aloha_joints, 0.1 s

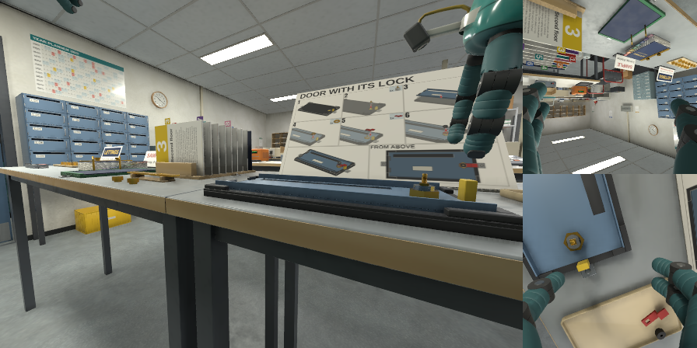R joints 128 52 -70 106 99 -91 92, 482 -19 84, 17 9 -98, 98 -15 16, 93, tips 0 -58 146, 12 52 146, -12 53 147. L joints 167 34 51 125 88 98 -15, 207 578 335, 65 58 -50, -63 78 8, 126, tips 0 75 145, 12 -74 147, -12 -74 147. Torso joints 355. Base. Camera 166 53 60, 81 58 -9, 58 -81 0
[2.918, 0.593, 0.891, 2.190, 1.540, 1.711, -0.254, 1.00, 0.000, 0.075, 0.145, 0.012, -0.074, 0.147, -0.012, -0.074, 0.147, 2.241, 0.902, -1.222, 1.852, 1.720, -1.580, 1.612, 0.74, 0.000, -0.058, 0.146, 0.012, 0.052, 0.146, -0.012, 0.053, 0.147, 0.355, 0.000, 0.000, 0.000]

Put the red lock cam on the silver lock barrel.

[2.917, 0.592, 0.891, 2.190, 1.541, 1.711, -0.254, 1.00, 0.000, 0.075, 0.145, 0.012, -0.074, 0.147, -0.012, -0.074, 0.147, 2.210, 0.976, -1.193, 1.921, 1.647, -1.552, 1.313, 0.61, 0.000, -0.051, 0.146, 0.012, 0.039, 0.146, -0.012, 0.041, 0.147, 0.355, 0.000, 0.000, 0.000]
